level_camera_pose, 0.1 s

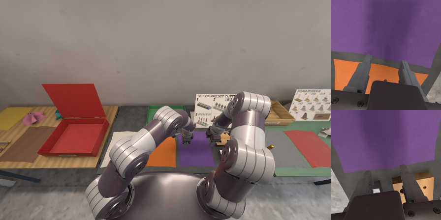R 311 725 358, 0 100 0, 0 0 100, 51. L 134 751 358, 0 100 0, 0 0 -100, 52. Base. Head 0 48. Camera 838, 0 74 67, 100 0 0
R578681339500600500500500600051 L534688340500600500500500400052 B500500500 E500500

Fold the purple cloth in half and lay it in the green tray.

R578691339500600501500499600051 L534695340500600500500500400052
